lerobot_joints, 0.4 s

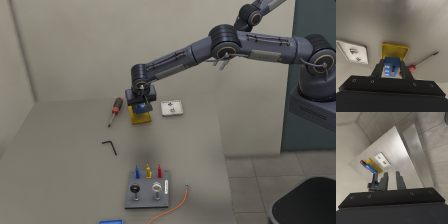R joints -47 63 17 74 -39 31 -36, 397 339 184, 24 50 -83, -83 -34 -44, 21. L joints 59 58 17 43 5 58 -81, 525 641 55, 47 -21 -86, 38 92 -2, 44. Torso joints 536. Camera -668 1364 847, 70 -50 -51, -61 -79 -6
{"right_j1.pos": -46.9, "right_j2.pos": 63.2, "right_j3.pos": 16.9, "right_j4.pos": 74.4, "right_j5.pos": -39.0, "right_j6.pos": 31.4, "right_j7.pos": -36.1, "right_grip.pos": 19, "left_j1.pos": 58.7, "left_j2.pos": 57.7, "left_j3.pos": 17.1, "left_j4.pos": 43.1, "left_j5.pos": 4.6, "left_j6.pos": 58.2, "left_j7.pos": -81.1, "left_grip.pos": 40, "t1.pos": 536.2}

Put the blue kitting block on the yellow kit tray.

{"right_j1.pos": -46.9, "right_j2.pos": 63.3, "right_j3.pos": 16.9, "right_j4.pos": 74.4, "right_j5.pos": -39.0, "right_j6.pos": 31.4, "right_j7.pos": -36.1, "right_grip.pos": 19, "left_j1.pos": 59.2, "left_j2.pos": 59.5, "left_j3.pos": 17.5, "left_j4.pos": 42.2, "left_j5.pos": 4.7, "left_j6.pos": 57.5, "left_j7.pos": -82.8, "left_grip.pos": 31, "t1.pos": 536.2}
